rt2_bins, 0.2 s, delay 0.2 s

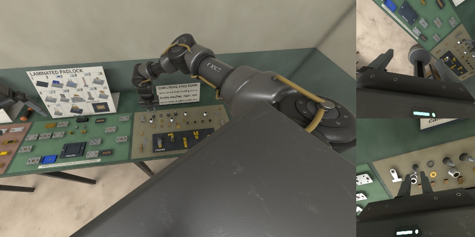R 596 -189 68, 0 0 -100, -49 -87 0, 25. L 549 228 406, 0 0 -100, 0 -100 0, 110. Head -36 58. Camera 107 -40 745, 43 -31 -85, -58 -81 0

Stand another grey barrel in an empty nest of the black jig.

0 129 128 117 128 128 128 198 128 128 128 128 128 128 0 128 128
